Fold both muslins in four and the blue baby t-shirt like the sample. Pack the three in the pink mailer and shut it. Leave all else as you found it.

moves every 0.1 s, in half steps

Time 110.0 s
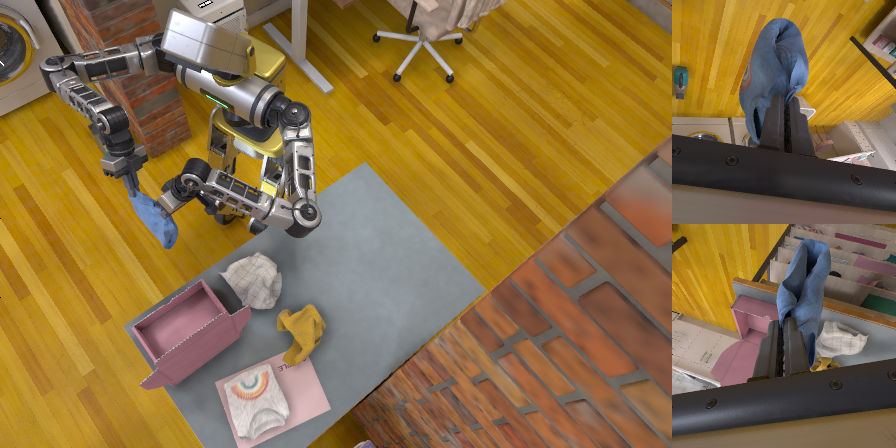C565 R388827416509586450550539577004e333799492 L410827402451586489449461423003e502808394

R502500498 B500500492
L502500500 B506500498
B518500501
B534500500
B547500500
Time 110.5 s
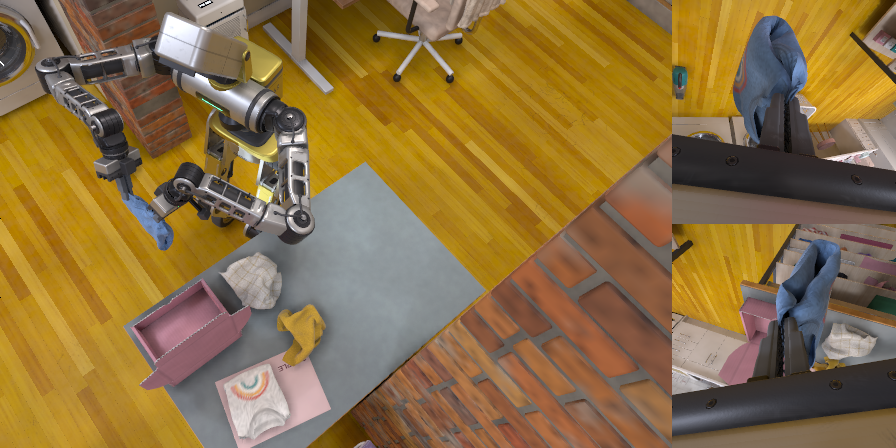C565 R384827411508586449551540576004e329798487 L405827396450586490448461424003e497808387

B554500500
B554500500
B548500499
B538500500
R500498502500500500500 B523500500
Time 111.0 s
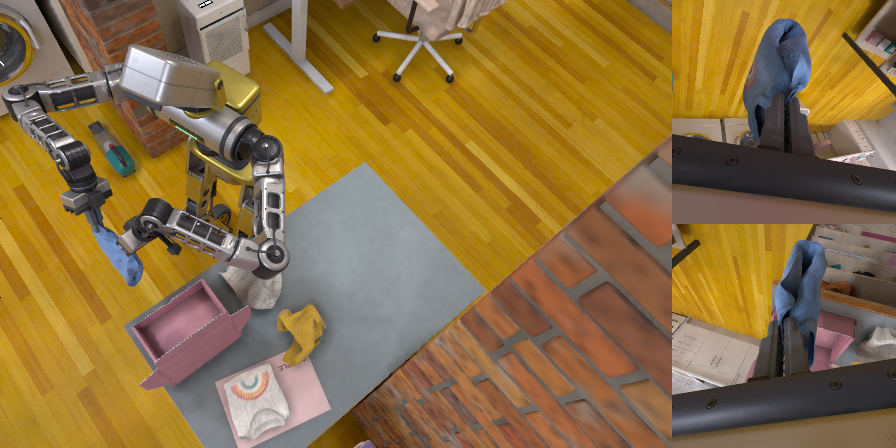C565 R369827387509586450551539576004e315799464 L391827372451586490448462424003e483808364

L503498504498498500500
B500500502
B499500505
L500500498 B500500508
B500500510
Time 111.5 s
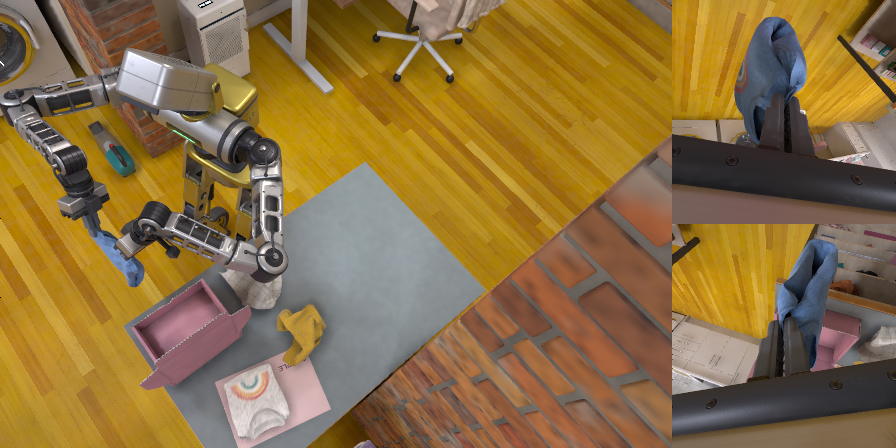C565 R369827384510586450550539577004e314799461 L391827370451586488450461423003e483808363

B501500513
B502500515
R500500500 B502500516
B501500516
B501500516
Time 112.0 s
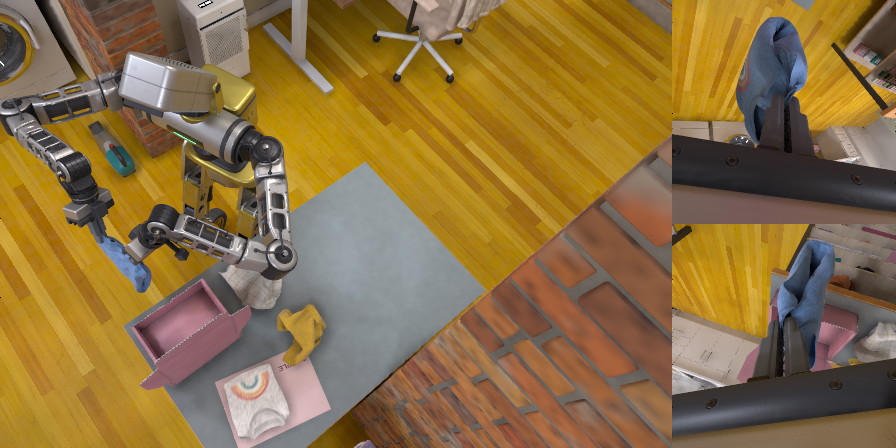C565 R374827381512586451546539580004e315799454 L397827368451586486454461420003e489808365

B501500515
B501500514
B501500513
B501500511
B500500508
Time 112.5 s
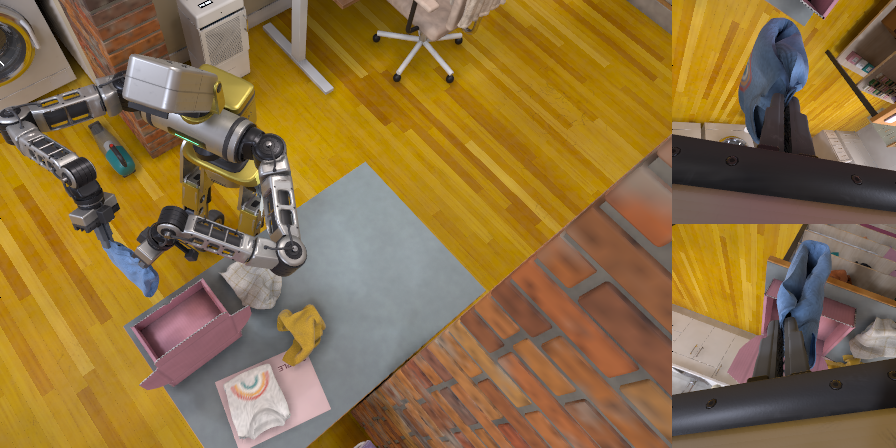C565 R379827377515586451542539582004e316798447 L403827366452586483458461418003e495808368

B500500505
hold
hold
B500500501
hold
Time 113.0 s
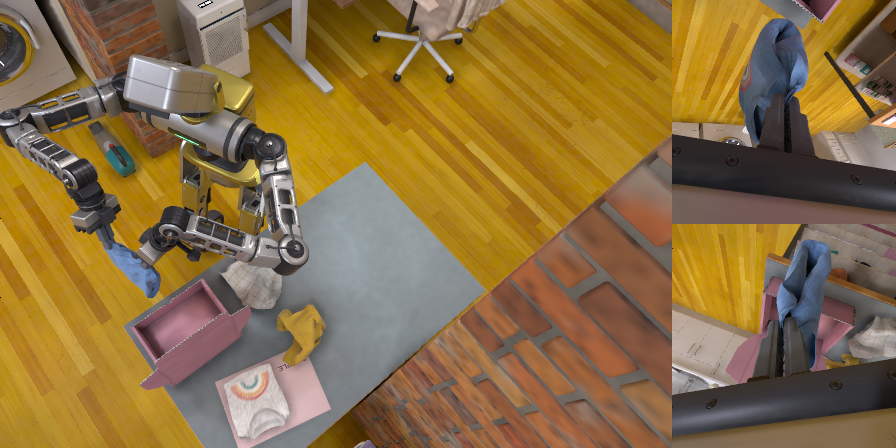C565 R380827377515586452541539582004e316798446 L404827365452586483459461417003e496808368

B500500502
B500500503
B500500504
B500500504
B500500504
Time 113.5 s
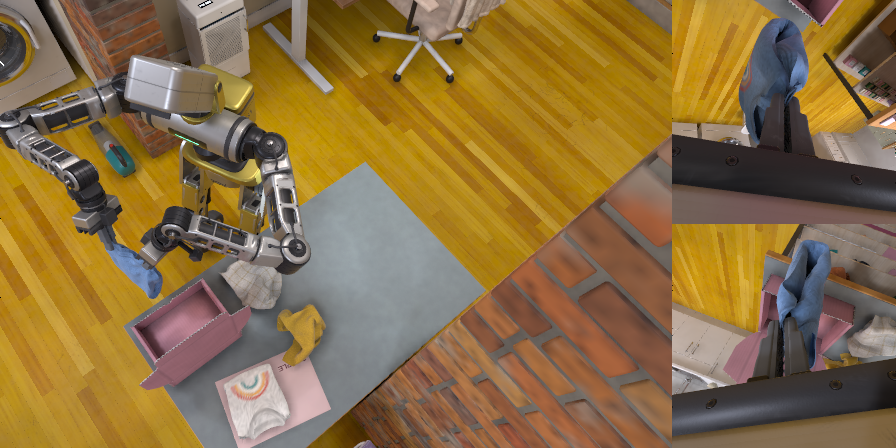C565 R381827376516586452540539583004e317798445 L405827365453586482460461417003e497808369

B501500505
B501500505
B500500506
B500500506
B500500507
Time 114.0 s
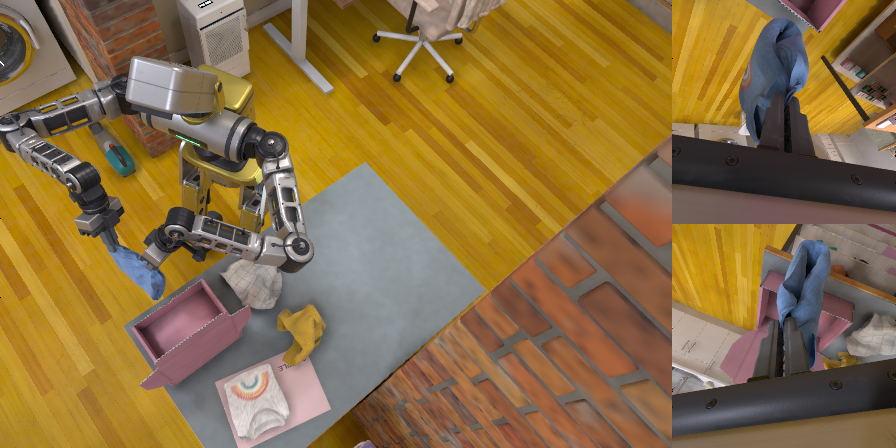C565 R383827375517586452538539584004e317798442 L407827364453586481462461416003e499808370

B501500507
B501500507
B500500507
B500500508
B500500509
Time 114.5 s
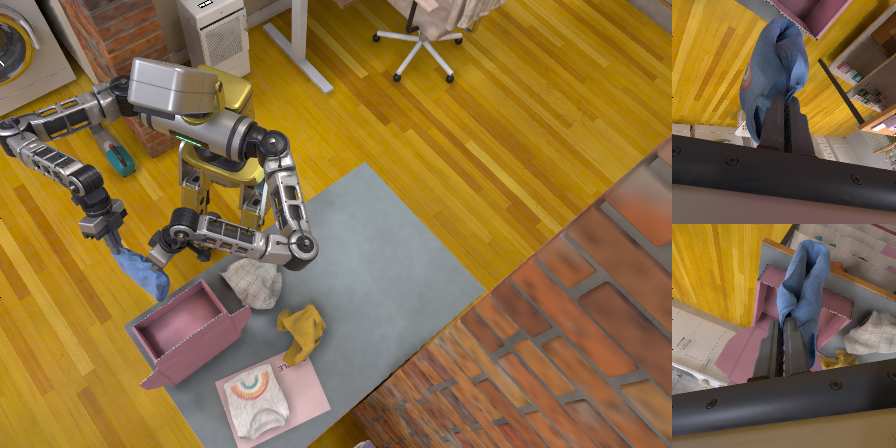C565 R386827373518586452536539585004e318798438 L410827363453586480464461415003e502808372

B501500509
B501500508
B501500508
B500500509
B500500509
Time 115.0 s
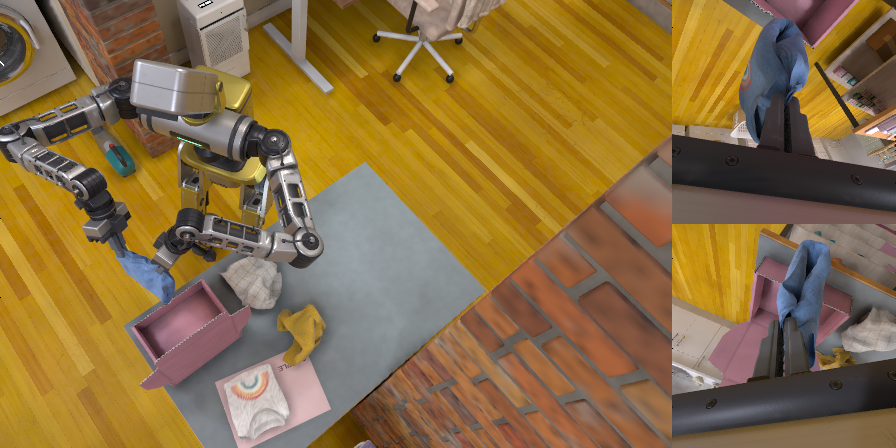C565 R389827371520586453533539586004e319798434 L414827362454586478467461414003e505808374

B500500509
B501500509
B501500509
B501500509
B500500508
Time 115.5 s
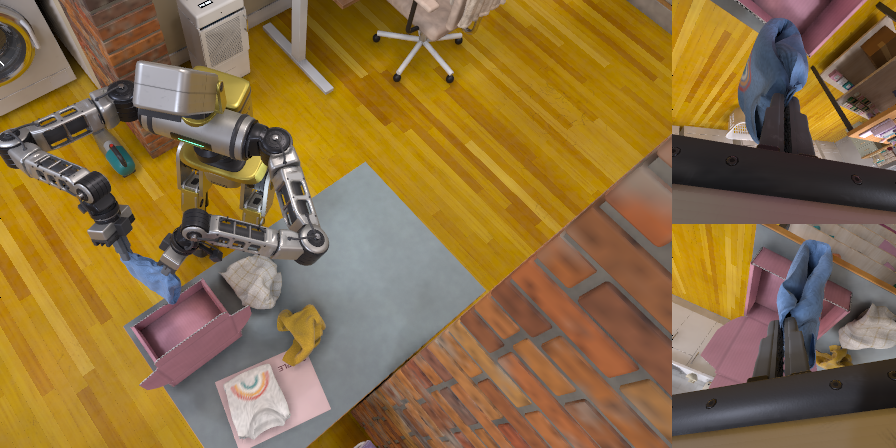C565 R393827369521586454530539587004e321798430 L417827361455586477470461413003e508808376

B500500508
B500500508
B501500508
B501500508
B501500507
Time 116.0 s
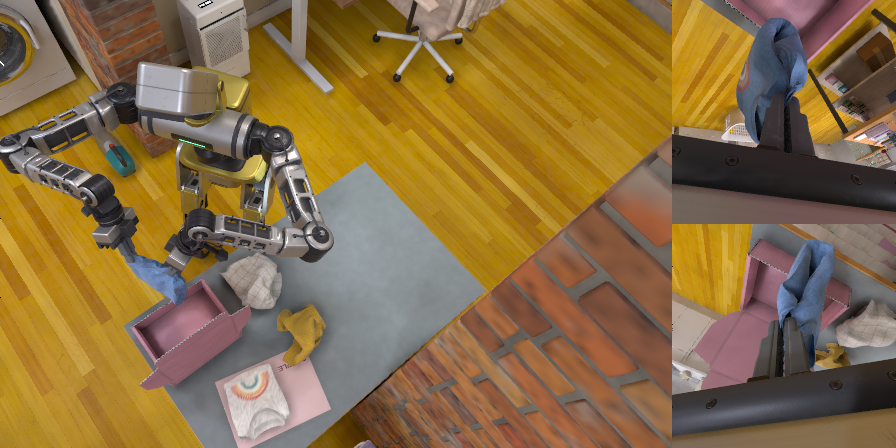C565 R396827368523586454527539588004e322798426 L421827360456586475473461412003e511808378

B500500507
B500500506
B500500506
B500500506
B500500505
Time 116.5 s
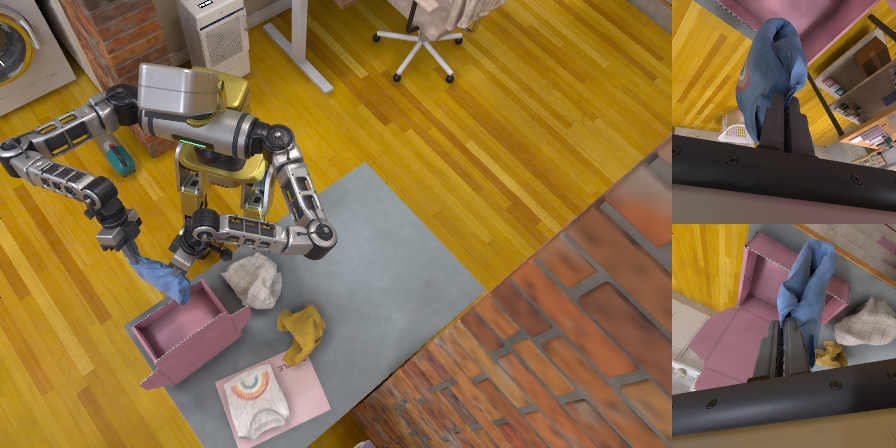C565 R398827367524586455525539588004e323798424 L424827360456586474475461411003e514808380

B501500504
B501500504
B500500504
hold
B500500502
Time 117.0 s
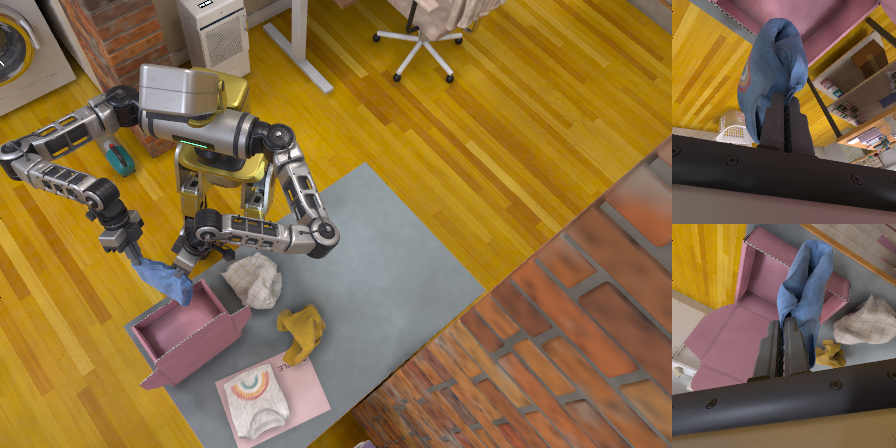C565 R400827366524586455524539589004e324799422 L425827360457586474476461411003e515808381

hold
hold
B500500501
hold
B500500503
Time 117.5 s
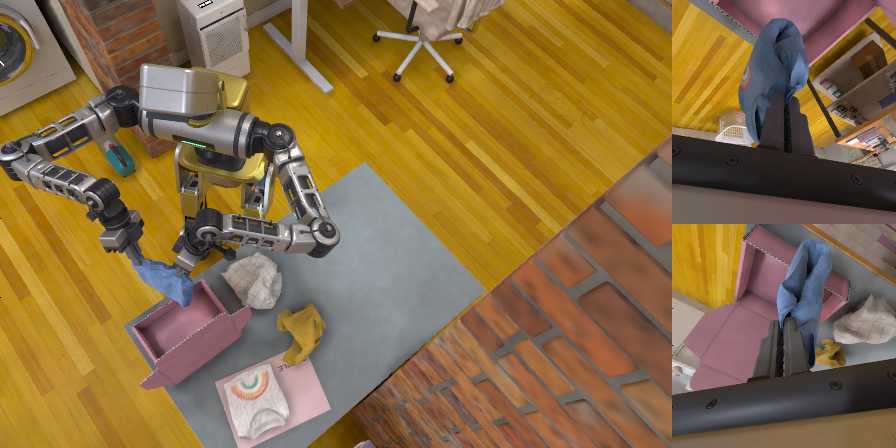C565 R400827366525586455524539589004e324798421 L426827360457586474476461411003e515808381

B500500506
B501500509
B501500511
B501500513
B501500514
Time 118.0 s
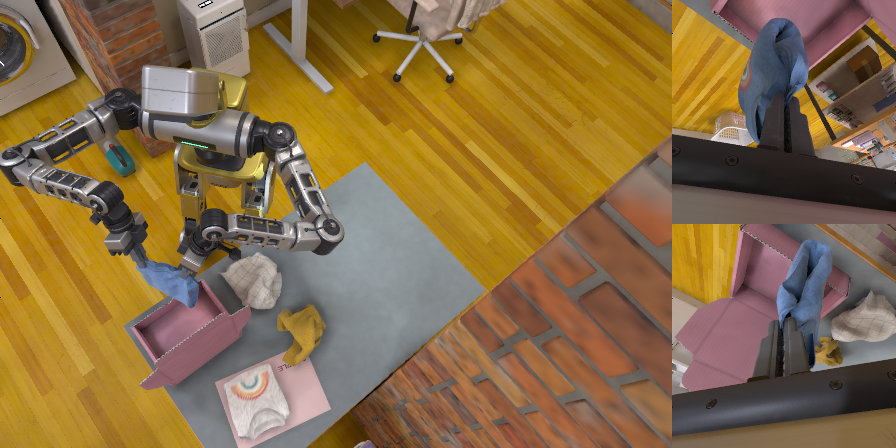C565 R404827365526586456521539590004e326799417 L429827359458586472479461410003e518808384

B501500515
B501500516
B501500517
B501500517
B501500516
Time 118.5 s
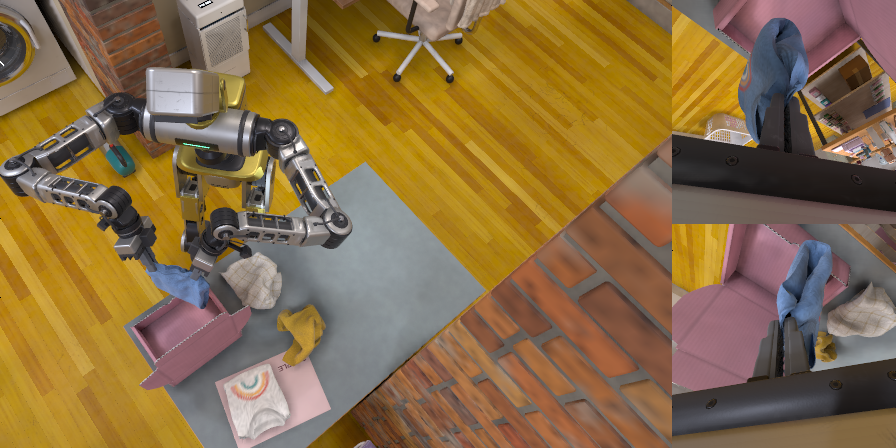C565 R410827363529586458515539591004e329798410 L436827359459586470485461409003e524808389

B501500515
B501500514
B500500512
B500500510
B500500508
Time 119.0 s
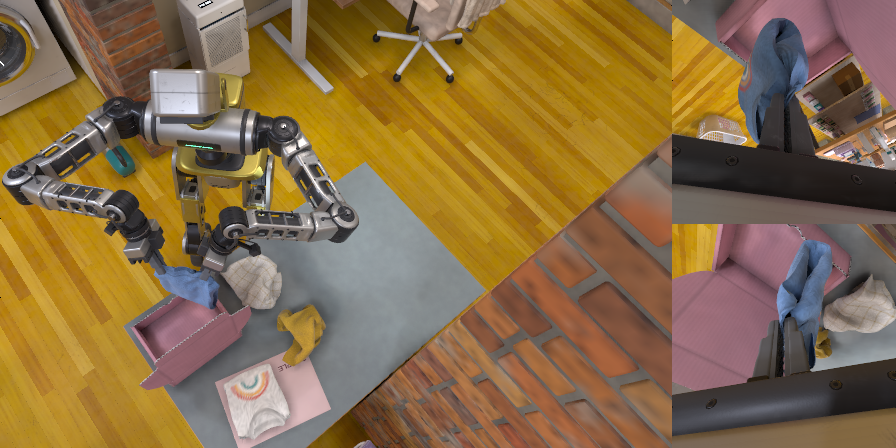C565 R416827361531586460511539591004e333798405 L442827359461586468490461409003e528808393

B501500506
B501500503
B500500504
B500500514
B502500530
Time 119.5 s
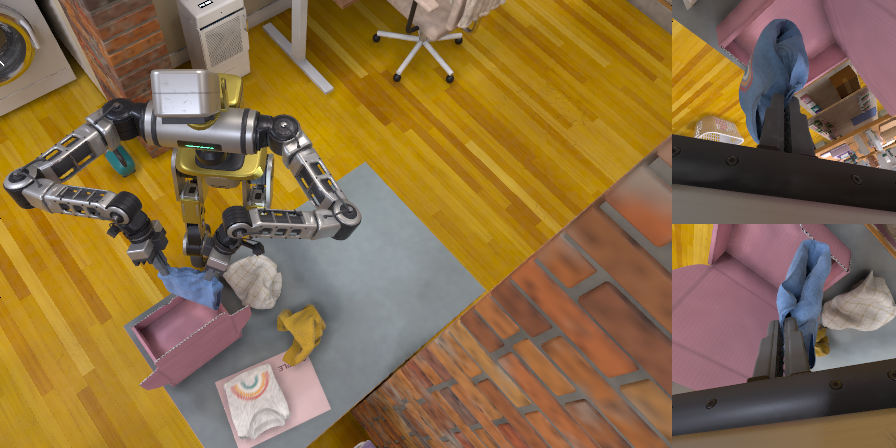C565 R419827361532586460508539592004e334799402 L445827359462586467492461408003e530808395

L504500499 B503500546
R504500497 B503500557
B504501565
R502500502 B504501568
B504500566
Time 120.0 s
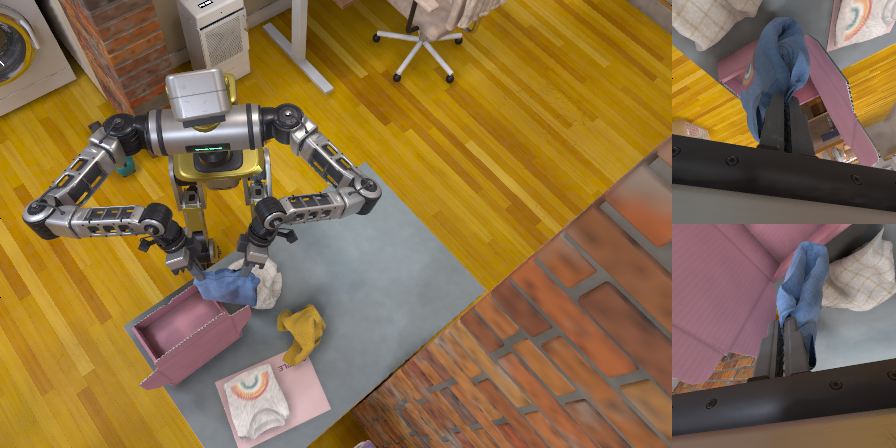C565 R444827358540586468488539591004e353798380 L470827362470586459512461409003e545808416

B503500559
B503500549
B502500535
R498500500 B501500519
hold
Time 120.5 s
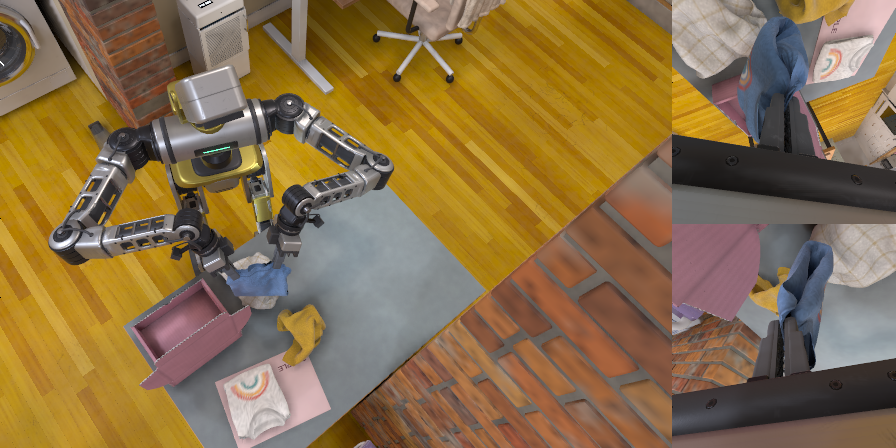C565 R463827360544586475473539588004e369798367 L487827368477586455527461412003e552808434

R496498499 L496500499
L498500498
hold
hold
hold
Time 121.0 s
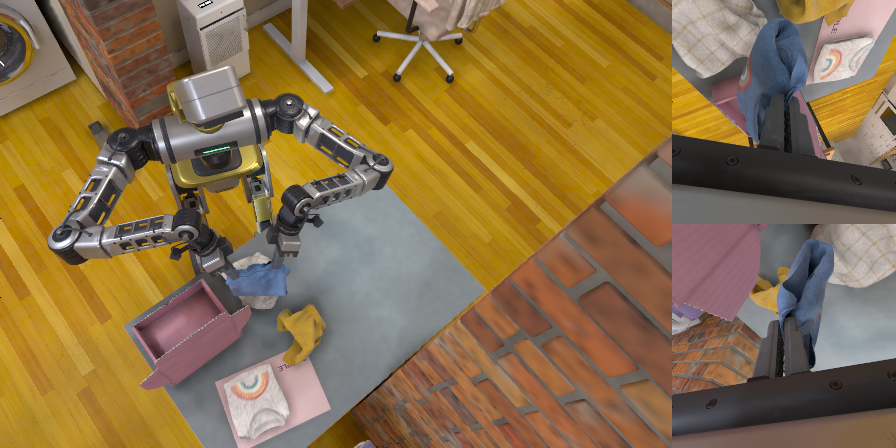C565 R462827360544586475474539588004e368799367 L487827368477586455527461412003e552808433

hold
hold
hold
hold
hold
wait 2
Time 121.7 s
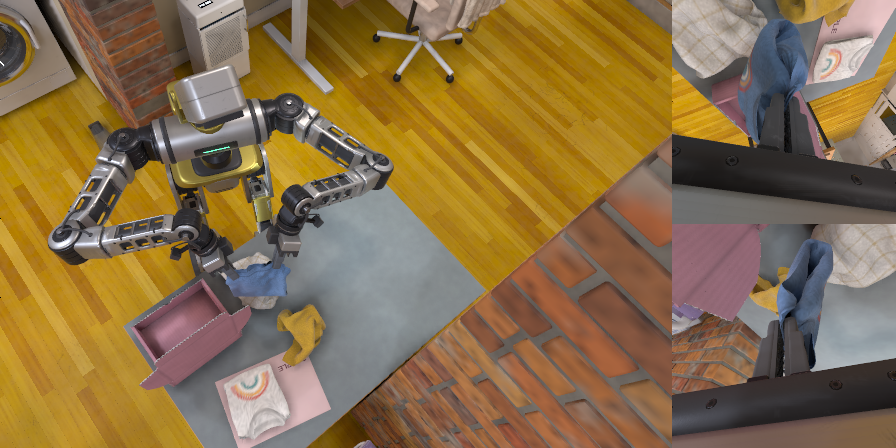C565 R462827360544586475474539588004e368799367 L487827368477586455527461412003e552808433

R471498492502494502500 L469498496502494500500
R441498484504488501500 L438498493504488501500
R426500479504486501500 L423498487504484501500
R430500476505486503500 L425498487504484501500
R433498473505486503500 L429498484504486501500
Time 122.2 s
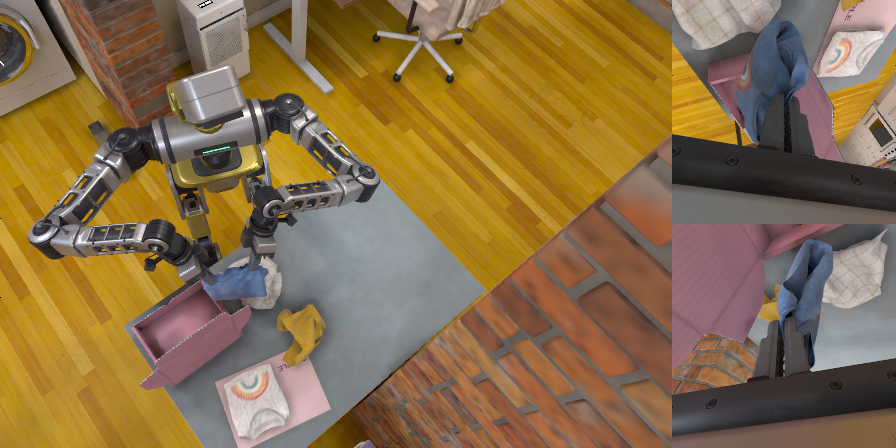C565 R446826355545588483464536586004e355801371 L470826365481588456537465414003e542805422

R433500470505484503500 L427500483504486501500
R428502462503484504500 L420500476502484502500
R423502457503484504500 L413502472502484502500
R416502452503484504500e458502529 L406502465502484502500
R413502448500484502500 L403502462502482502500
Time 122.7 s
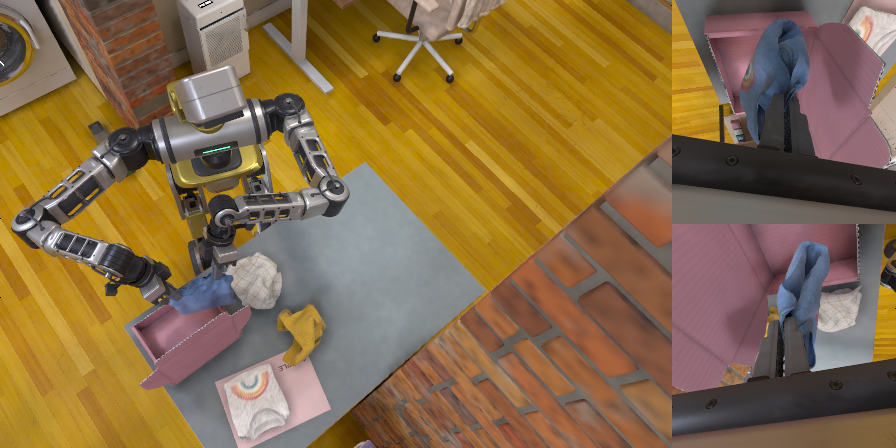C565 R425827344545589492450532581004e342804379 L447827358487589457550468419003e521801408

R417504448500484502500 L408502463502482502500
R428506454503484504500 L418504468502482502500
R447506467503484504500 L438506477502484502500
R463506479501484504500 L457506486502486502500e444488492
R479514493501490504500 L477512495502490502500
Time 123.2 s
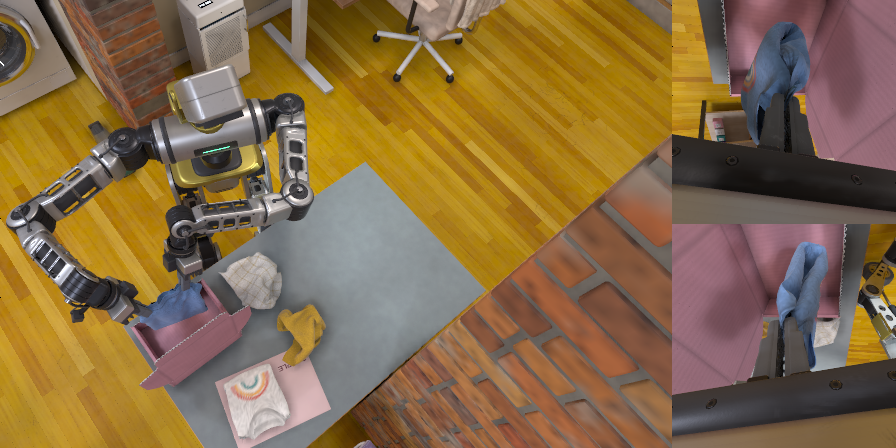C565 R409828334543590500439530573004e338805382 L429828351493590458562470427003e498798402

R492524501503496504500 L490522503503496504500
R497536505503500504500 L497536505505500503500
R497546505503500504500 L497546505505500503500
R497554505503500504500 L497556505505500503500
R498556502505500503500 L498556502
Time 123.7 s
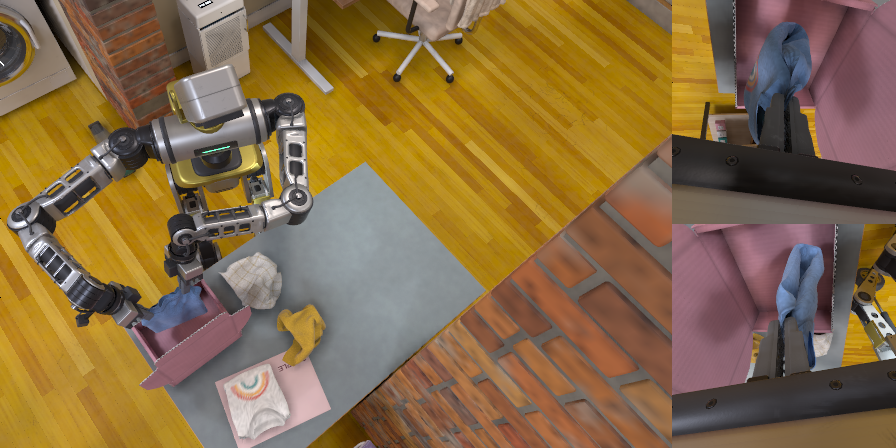C565 R408840336540592503437526574004e337808383 L428840353491592461563475426003e498804402

R498536502 L500536500
hold
hold
hold
hold
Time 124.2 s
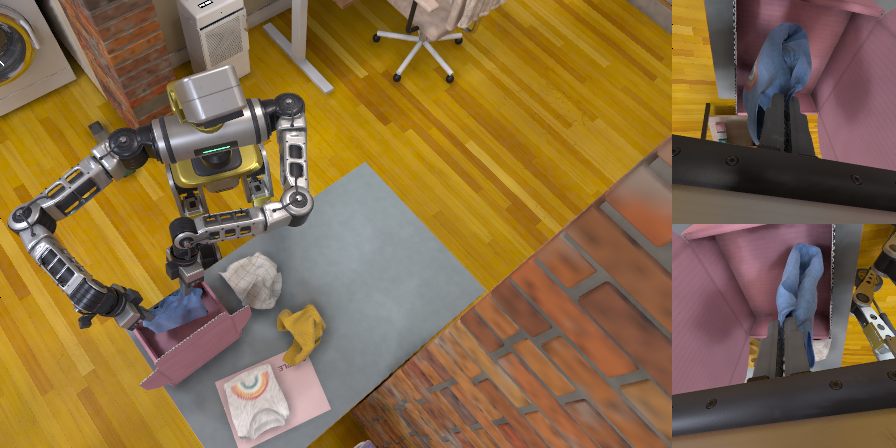C565 R408843336540592503437524574004e336810383 L428843353491592461563475426003e498806402

hold
hold
R498522502502498502500 L497522505503500504500
R497544505505498503500 L495544507505500505500
R502552498503500504500e500506500 L502550498
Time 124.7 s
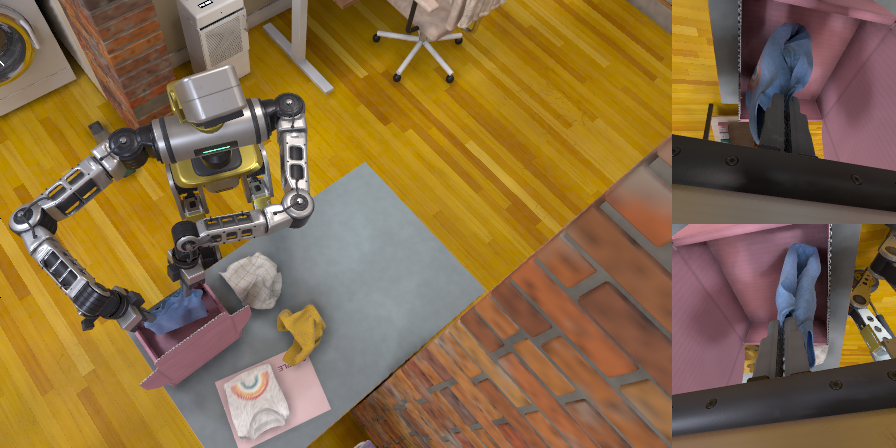C565 R408849336539592506437522574004e336811383 L427849353489592463563478426003e499809402

R508546489 L510544488502500502500e510518502
R517540479 L519542479
R522542472 L524542472
R528546468498500498500 L528548468498498498500
R530550467495500497500 L531550465495498497500
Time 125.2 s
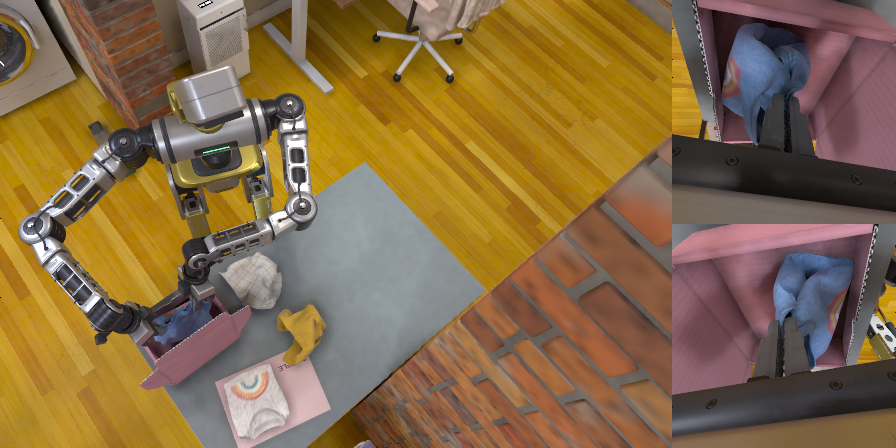C565 R414861329539592504437523574004e341814380 L433862346490592462563477426003e501815402

R531552465495500497500 L531550465495500497500
R531552463495500495500 L531550465495500495500
R531548463493500495500 L531548465493500495500
R528546468493500495500 L528546468493500495500
R526544470493500495500 L528544470493500495500
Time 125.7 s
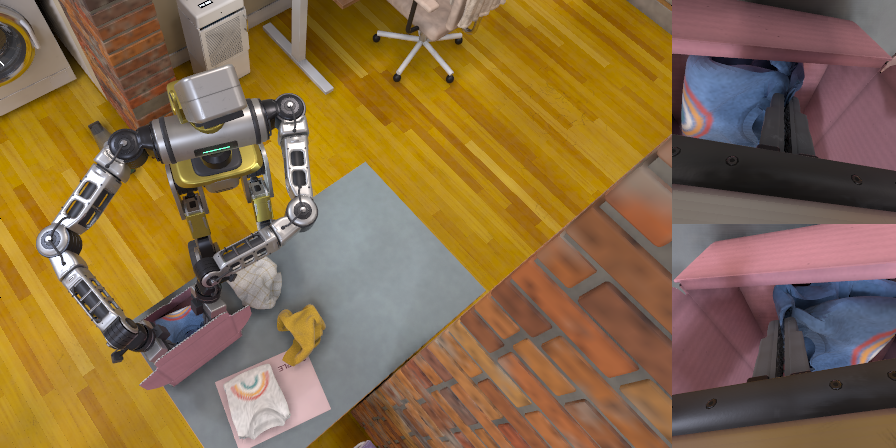C565 R422875320543590500438529573004e350821375 L441875337494590458562470427003e502821404

R522538472493500495500 L524538472493500495500
R514522484 L516524484
hold
R500500500
hold
hold
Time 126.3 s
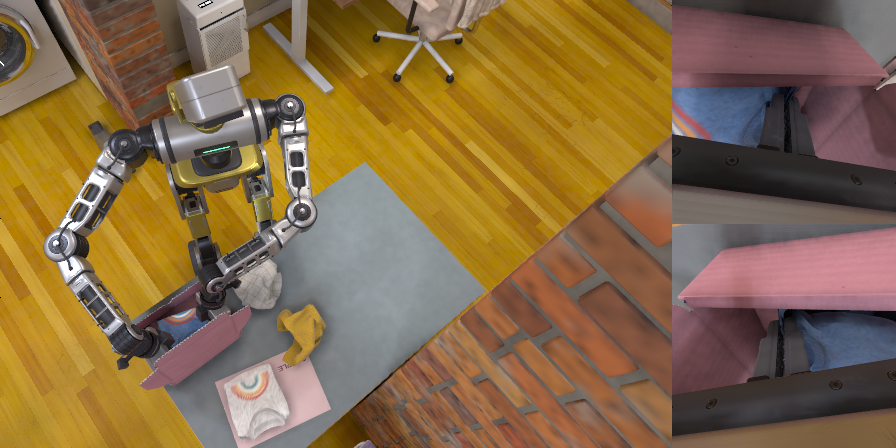C565 R424879317545589498439532572004e354823374 L444879334495589456561468428003e502824404

R489474510502500502500 L489474510502500502500
R481448519505500505500 L481448519505500505500
R474436526505500505500 L476436526507498505500e501466494
R474438528507498505500 L472440528507498505500e495468493
R470438533507498505500 L466438531507500505500e497468496
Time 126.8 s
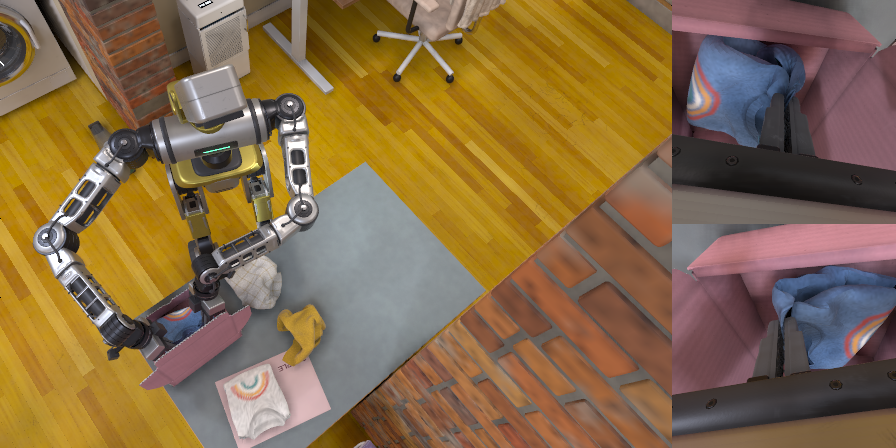C565 R419867322542591501438528573004e348818376 L439867339492591459563473427003e502818403

R467440537507500505500 L465438538507500505500
R463442540507500505500 L465442540505500503500
R465448538 L465450538505500503500
R471458535505498503500e472478518 L468458533505500503500
R474466532507498505500e478478515 L474466530505500503500
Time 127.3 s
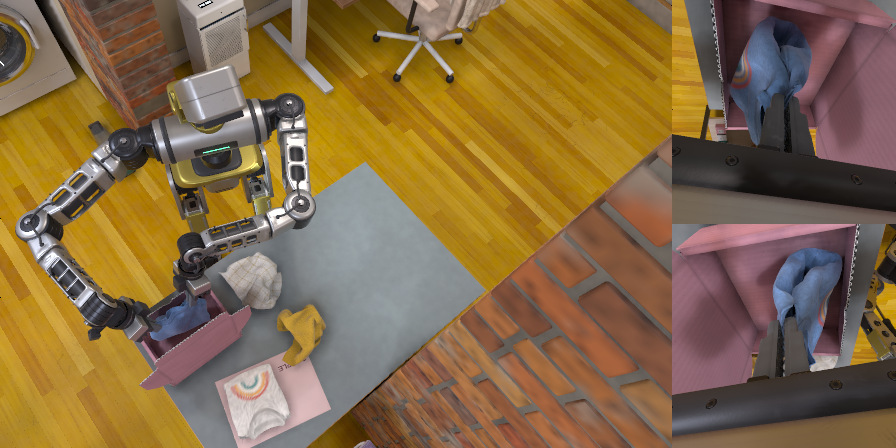C565 R410852332538592505437522574004e340812381 L430852349489592463563478426003e500811402

R478472528 L478472528505500505500
R481480521505500503500 L481480523
R488488512 L488488514502500502500
hold
R500500500 L500500498
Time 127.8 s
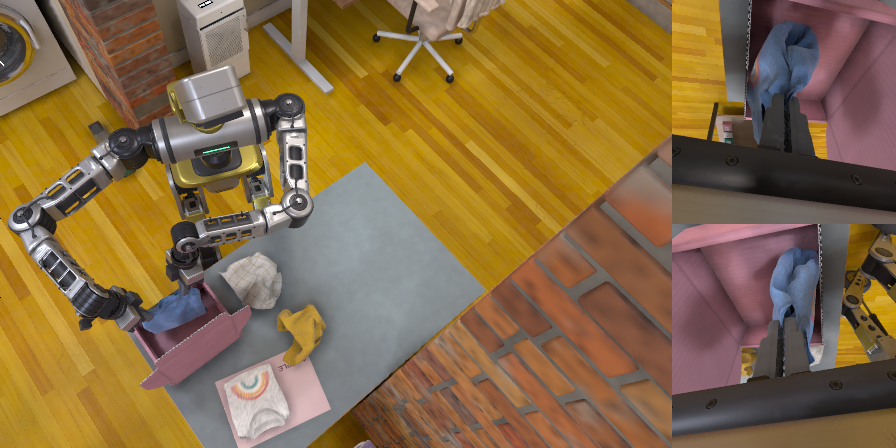C565 R406847337536593508436518575004e337809383 L426847354487593466564482425003e498809402

hold
hold
hold
hold
R509520493498500500500 L509520491
R515538482498500498500 L517538481498500498500
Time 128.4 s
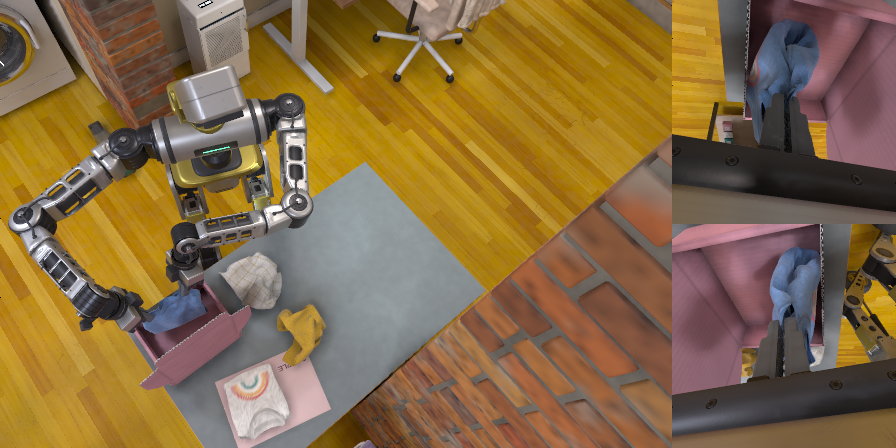C565 R407849336536593507436519575004e337810383 L426849353487593466564482425003e498810402

R522536472497500496500 L524536474495500497500
R528522468495500497500 L526522470495500497500
R530516467495500497500 L530516467497500496500
R531516465495500497500 L531516465495500497500
R528518468495500497500 L527518466495498497500
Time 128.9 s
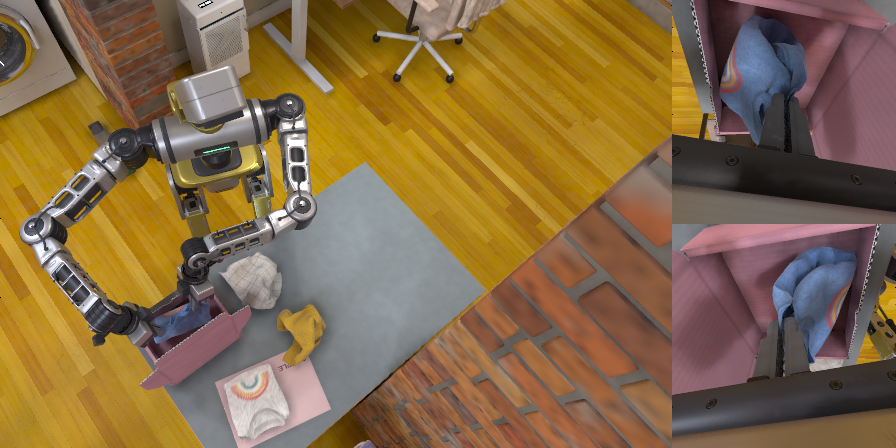C565 R414856328539592505437523574004e344813378 L434856345490592462563477426003e501813402

R524524470495500497500 L524524470495498497500
R522530472495500497500 L522530472495500497500
R522538472495500497500 L524538470495500497500
R528554468493500495500 L528554468493500495500e502516502
R529570465491500491500 L528568468491500493500
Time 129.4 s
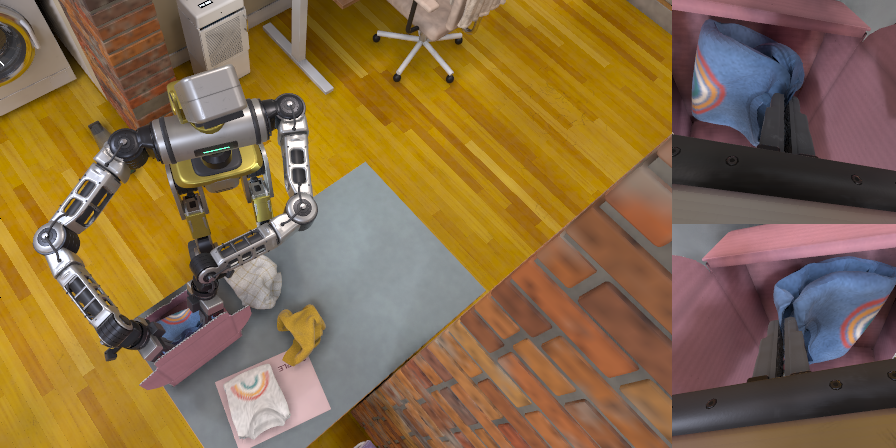C565 R421866319542591501438528573004e351818374 L441866336493591458562471427003e502817403

R521574475491500491500e516528498 L522572474491500493500
R510564486491500495500 L512564486493500495500
R505536495 L503538495495500497500
hold
R500500500
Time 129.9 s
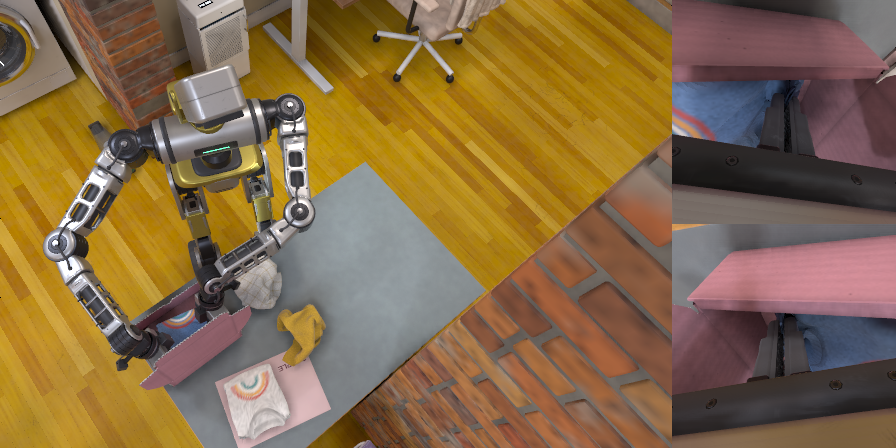C565 R424879316546589496439535571004e354823374 L444879333497588454561465429003e501823404

hold
R496496503 L498494502
R488468512502500502500 L490468514505500503500
R479440525507500505500 L481440525507500505500
R476428532509500507500 L476428530507500507500
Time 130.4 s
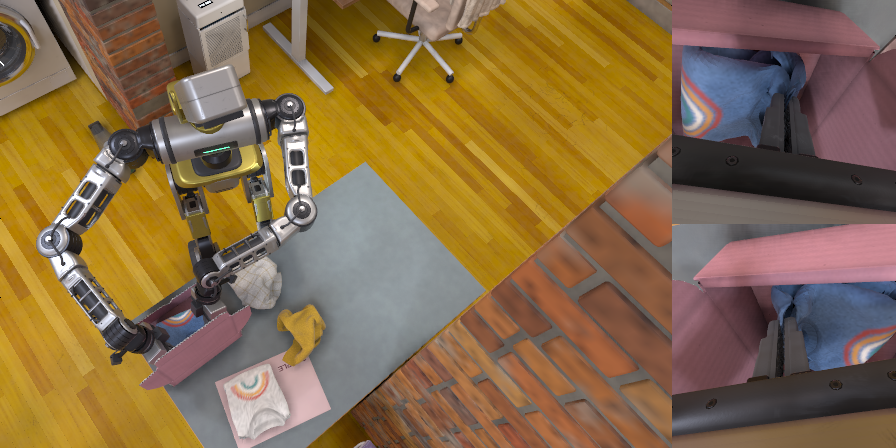C565 R421870319544590498439531572004e350820375 L441870336494590456561469428003e502820403

R476432532509498507500 L474432530507498507500
R476436528507498505500 L474438530507498505500
R476440530507500505500 L474442530507500505500
R474444530507500505500 L474444528507500505500
R474446528507498505500 L474446528507500505500e493466497
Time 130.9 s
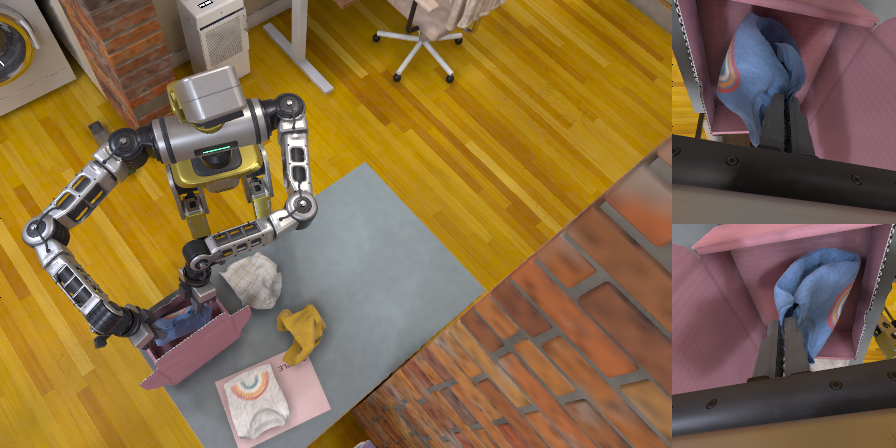C565 R414854327539592504437524574004e344814377 L434853344490592462563477426003e501813402

R474446530507498505500e481472511 L474446530505500505500e491468495
R472444532507500505500 L472444532505500505500
R471436537507500507500 L469436535507500507500
R467430539509500507500 L467430537509500507500
R463436540511498508500 L464436542511500508500
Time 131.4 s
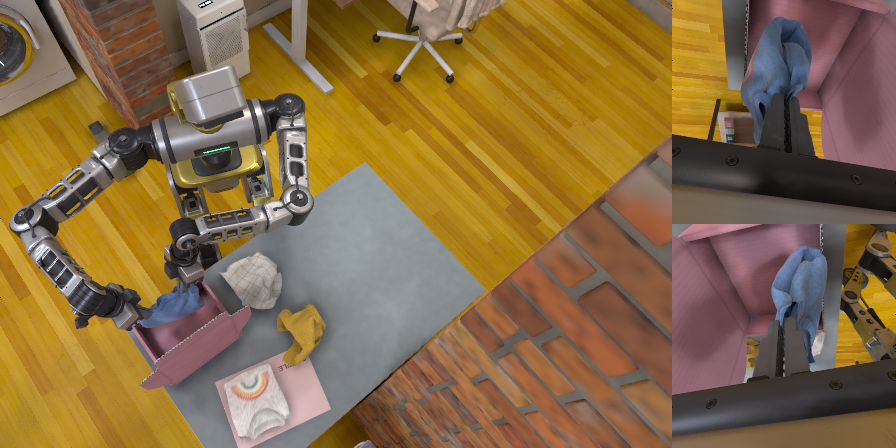C565 R406836337534593510436515575004e339807381 L426836354484593468564485425003e498804402

R462450544511498508500 L462452544511500508500
R459476549509500507500 L458476547509500507500
R457496551507500505500 L455496551507500505500
R460508546507500505500 L458508547505500505500
R469516535505500505500 L469516535505500505500
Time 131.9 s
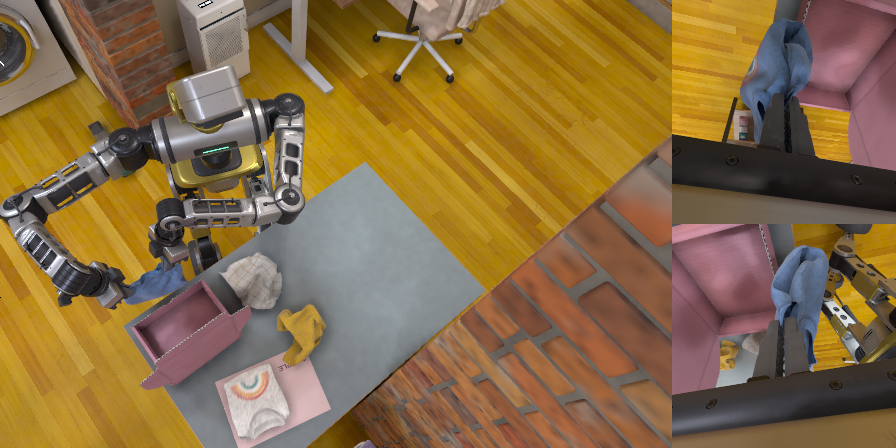C565 R395833350529594516436507576004e332805388 L415833367479594474565494424003e492803401

R483532521505498503500 L483534521
R493550509 L493550509
R498560502 L498560500e508524501
R502558498e491508509 L502558498
R512540484495500497500e500502500 L514540484497500496500
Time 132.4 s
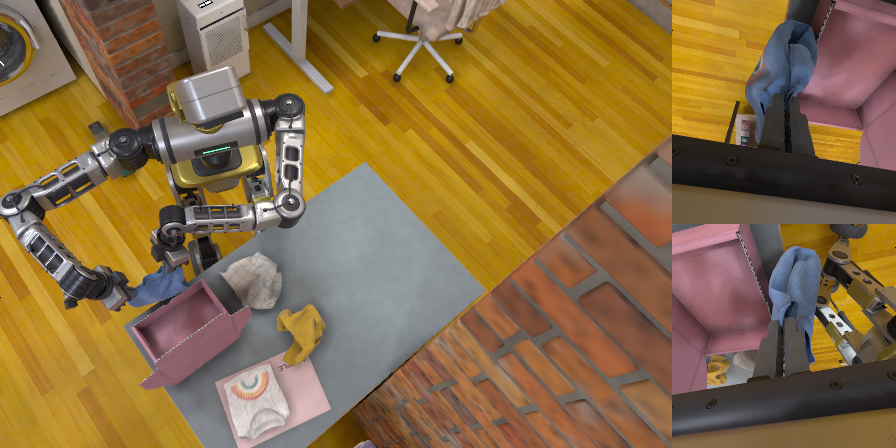C565 R394846351528594518435505576004e328808392 L414846368479594475565494424003e493809401

R528522468491500493500 L528522468493500493500
R541516451489500492500 L542514453491500491500
R548514444489500492500 L548514444491500491500
R547520447491500491500 L547520447491500491500
R542528453491500491500 L542528453491498493500
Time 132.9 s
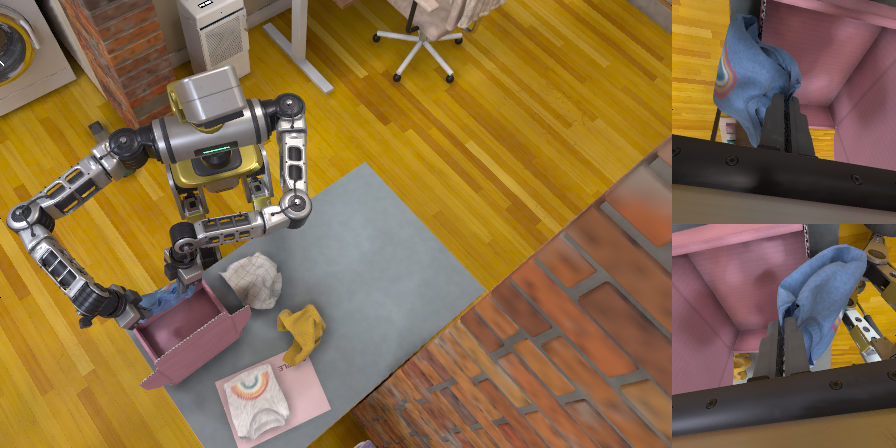C565 R405852338536593509436517575004e335810385 L425851355486593467564483425003e497810402

R534536459491502493500 L536536458491500493500
R533538463491502493500 L535540460491500491500
R529540465491500493500 L530540467491500493500
R526542470491500493500 L526540472493500495500
R522544474493500495500 L522542474493500495500
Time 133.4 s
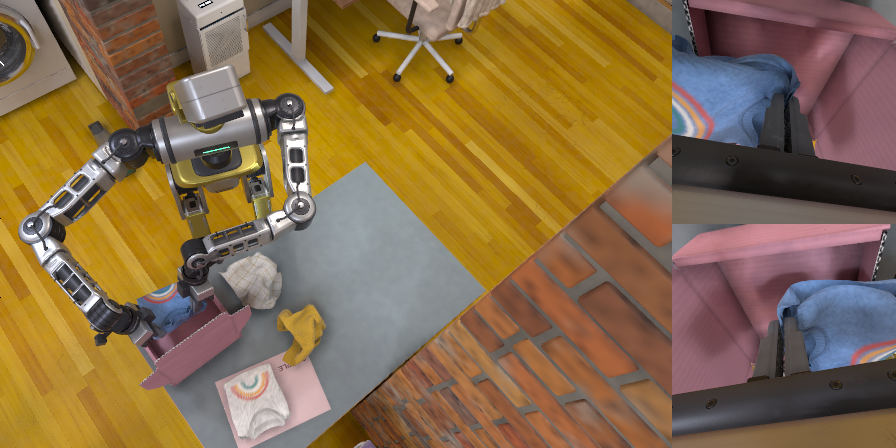C565 R413863329541591502437527573004e341815380 L433862346492591460562474426003e501815402

R519540477493500495500e513510492 L519542477493500495500
R510526486 L512526486
hold
hold
hold
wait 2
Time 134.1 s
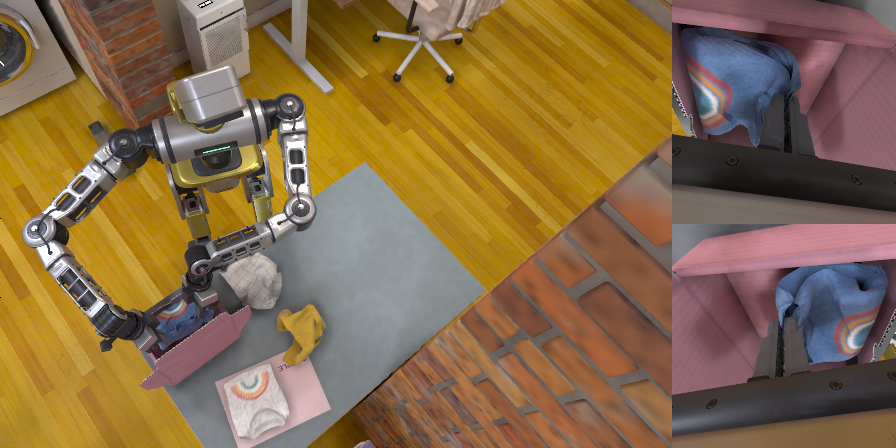C565 R415867326543590500438529573004e342817379 L435867343493591458562471427003e501817403

R514506484498500498500 L512508484495500497500
R528516470495500495500 L526516470493500495500
R532522467493500495500 L531522465495500495500
R526522470493500495500 L528522470493498495500
R522524472493500495500 L522524474493498495500
